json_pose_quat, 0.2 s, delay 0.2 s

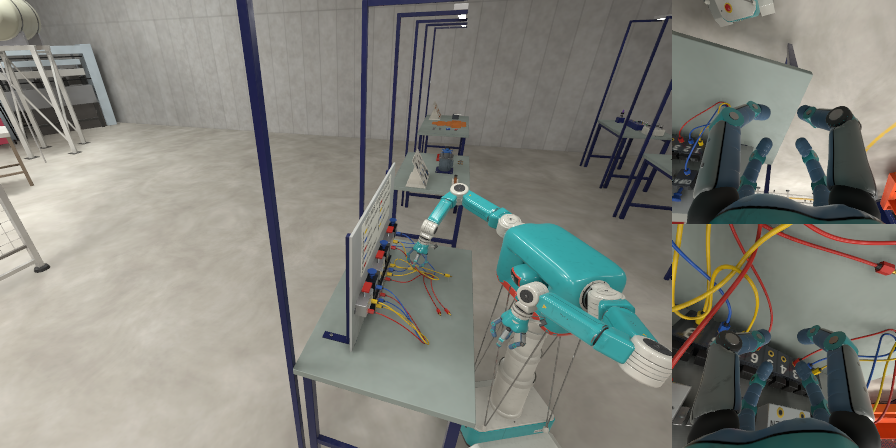R 448 -386 190, 28 5 -96, 52 83 20, 43, tips 0 -28 123, 28 0 123, 0 28 123, -28 0 123. L 377 268 319, 20 -5 -98, -54 83 -15, 44, tips 0 28 123, 29 0 123, 0 -29 123, -29 0 123. Base. Camera 1036 988 1230, -11 -87 -48, -99 13 -2
{"right": {"position": [0.448, -0.386, 0.190], "rotation": [0.126, 0.285, 0.948, 0.065], "gripper": 0.043, "thumb": [0.000, -0.028, 0.123], "index": [0.028, 0.000, 0.123], "middle": [0.000, 0.028, 0.123], "ring": [-0.028, 0.000, 0.123]}, "left": {"position": [0.377, 0.268, 0.319], "rotation": [0.089, -0.290, 0.951, -0.053], "gripper": 0.044, "thumb": [0.000, 0.028, 0.123], "index": [0.029, 0.000, 0.123], "middle": [0.000, -0.029, 0.123], "ring": [-0.029, 0.000, 0.123]}, "base": [0.000, 0.000, 0.000]}

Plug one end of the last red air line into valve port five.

{"right": {"position": [0.418, -0.301, 0.128], "rotation": [0.099, 0.021, 0.991, 0.092], "ring": [-0.029, 0.000, 0.123]}, "left": {"position": [0.378, 0.267, 0.319], "thumb": [0.000, 0.029, 0.123]}, "base": [0.000, 0.000, -0.001]}
